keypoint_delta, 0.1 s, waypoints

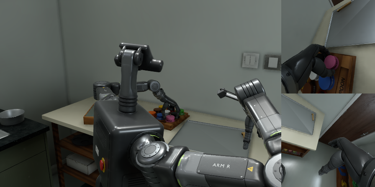R 382 415 784, 0 100 0, 75 0 66, 96, tips 15 -12 123, 21 106 124, 4 106 125, -13 107 122, -28 104 102. L 172 594 1444, 0 100 0, -99 0 -12, 58, tips 15 -10 124, 24 -83 125, 6 -83 125, -10 -41 63, -21 -40 57. Base. Camera 646, 0 29 96, 100 1 0

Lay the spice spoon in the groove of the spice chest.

R499500500501501501503499499 L517467489514500504480501500t500489500i500510500m500510500r500501504l500501503 B499500500
